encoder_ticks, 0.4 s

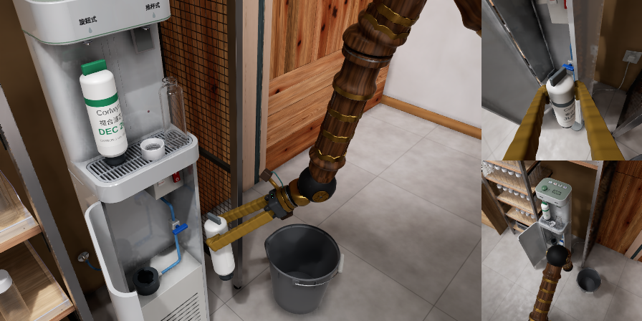R joints -7 53 117 -42 -47 13, 934 272 595, 59 56 -58, 65 -76 -7, 63. Camera 336 759 1403, 58 -56 -59, -70 -72 0
1965,2656,3375,1573,1517,2201,63

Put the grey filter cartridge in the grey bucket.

2006,2639,3374,1610,1663,2282,54
